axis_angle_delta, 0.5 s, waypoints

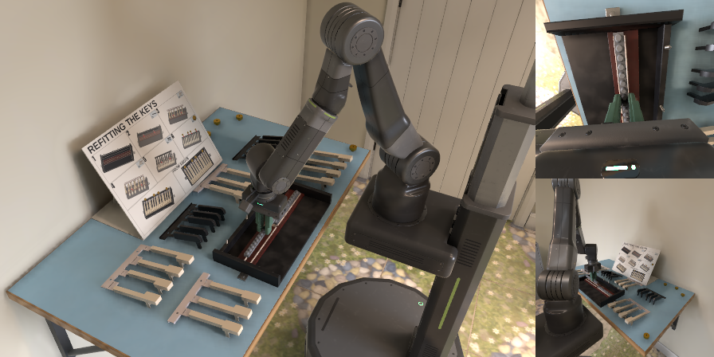R 358 256 56, 0 0 -100, 100 0 0, 13. Base. Camera -75 1109 1004, 35 -70 -63, -89 -45 1

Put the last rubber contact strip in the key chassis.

position: 0.0 0.0 -1.2; rotation: 0.88 -0.02 -0.47 1.4; gripper: 0.0
base: 0.0 0.0 0.0
